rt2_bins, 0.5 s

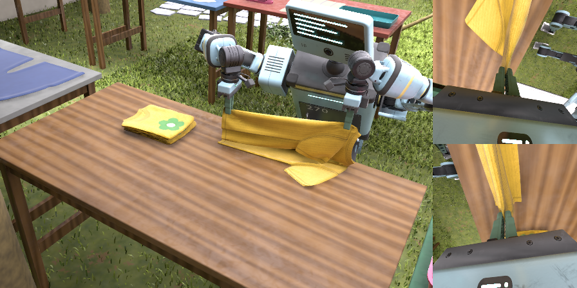R 513 -300 126, -1 0 -100, 100 1 -1, 4. L 513 122 180, 0 -1 -100, -100 -1 0, 4. Base. Camera 1807 247 881, -76 -35 -54, -43 90 3

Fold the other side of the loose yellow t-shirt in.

0 141 127 116 128 127 124 242 148 129 107 128 129 125 255 128 128 128
